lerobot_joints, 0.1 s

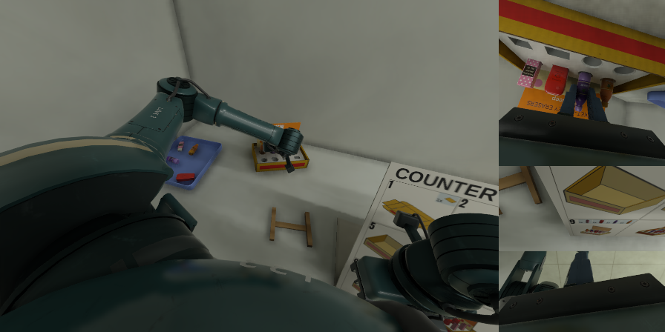R joints 97 28 -98 134 -88 82 -107, 269 -68 91, -1 0 -100, 54 -84 0, 0. L joints 91 48 -111 104 -145 88 -64, 553 342 68, 54 57 -62, -75 67 -3, 20. Torso joints 329. Base. Head 42 44. Camera 91 55 462, 54 48 -69, 67 -74 0
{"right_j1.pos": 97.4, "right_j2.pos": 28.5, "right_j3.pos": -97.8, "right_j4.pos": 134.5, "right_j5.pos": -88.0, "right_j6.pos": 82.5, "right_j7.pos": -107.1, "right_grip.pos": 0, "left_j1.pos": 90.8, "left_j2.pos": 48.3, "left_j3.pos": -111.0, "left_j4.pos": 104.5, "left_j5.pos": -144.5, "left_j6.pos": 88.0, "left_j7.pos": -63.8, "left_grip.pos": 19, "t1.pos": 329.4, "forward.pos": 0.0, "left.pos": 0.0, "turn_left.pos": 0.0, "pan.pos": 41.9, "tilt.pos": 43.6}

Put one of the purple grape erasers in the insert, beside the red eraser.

{"right_j1.pos": 97.4, "right_j2.pos": 28.5, "right_j3.pos": -97.8, "right_j4.pos": 134.5, "right_j5.pos": -88.0, "right_j6.pos": 82.5, "right_j7.pos": -107.1, "right_grip.pos": 0, "left_j1.pos": 90.2, "left_j2.pos": 47.6, "left_j3.pos": -111.7, "left_j4.pos": 103.8, "left_j5.pos": -146.2, "left_j6.pos": 88.3, "left_j7.pos": -63.1, "left_grip.pos": 9, "t1.pos": 329.4, "forward.pos": 0.0, "left.pos": 0.1, "turn_left.pos": 0.0, "pan.pos": 41.8, "tilt.pos": 43.6}
